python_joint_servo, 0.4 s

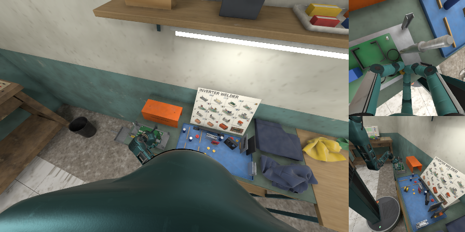R joints -54 1 94 -37 -71 -159, 358 185 43, 16 -41 -90, -89 -46 5, 6, tips 0 -15 151, 2 1 145, -15 8 150. Torso joints 791. Base. Camera 97 11 852, 53 10 -84, 19 -98 0
arm.servo_j([-0.947, 0.020, 1.637, -0.652, -1.236, -2.767])
arm.gripper.move(0.006)
arm.move_thumb(0.000, -0.015, 0.151)
arm.move_index(0.002, 0.001, 0.145)
arm.move_middle(-0.015, 0.008, 0.150)
torso.move(0.791)
base.move(0.000, 0.000, 0.000)

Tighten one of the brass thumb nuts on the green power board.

arm.servo_j([-0.888, 0.279, 1.289, -0.757, -1.628, -2.183])
arm.gripper.move(0.000)
arm.move_thumb(0.000, -0.004, 0.145)
arm.move_index(-0.007, -0.004, 0.140)
arm.move_middle(-0.002, 0.001, 0.143)
